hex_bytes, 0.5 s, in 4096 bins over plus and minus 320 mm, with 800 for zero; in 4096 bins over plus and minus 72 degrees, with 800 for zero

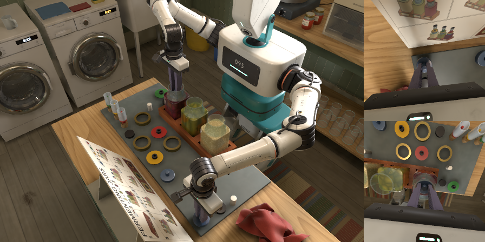R -50 767 922, 0 100 0, -60 0 80, 24. L 35 901 428, 0 100 0, -60 0 80, 15. Base. Camera 1824, -2 72 69, 100 3 0

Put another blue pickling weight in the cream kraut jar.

7D6916691800800800D076E48FA5CF800800800FF3800800800
